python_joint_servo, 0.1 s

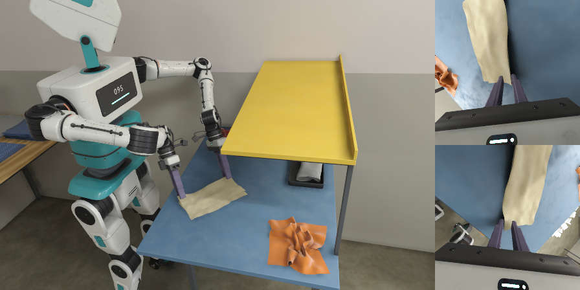R joints 80 -9 -120 103 63 -90 70, 325 1 29, 35 -28 -89, 70 -56 45, 22. L joints 74 53 -108 112 52 -43 -54, 461 168 31, 34 -28 -90, -69 57 -44, 23. Torso joints 409. Base. Camera 887 -815 841, -36 77 -52, 92 37 -9
right.servo_j([1.403, -0.161, -2.094, 1.796, 1.098, -1.567, 1.213])
right.gripper.move(0.022)
left.servo_j([1.296, 0.929, -1.888, 1.956, 0.900, -0.752, -0.947])
left.gripper.move(0.023)
torso.move(0.409)
base.move(0.000, 0.000, 0.000)

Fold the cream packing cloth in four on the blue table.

right.servo_j([1.433, -0.106, -2.037, 1.841, 1.139, -1.548, 1.177])
right.gripper.move(0.024)
left.servo_j([1.369, 0.908, -1.900, 1.960, 1.019, -0.828, -0.988])
left.gripper.move(0.025)
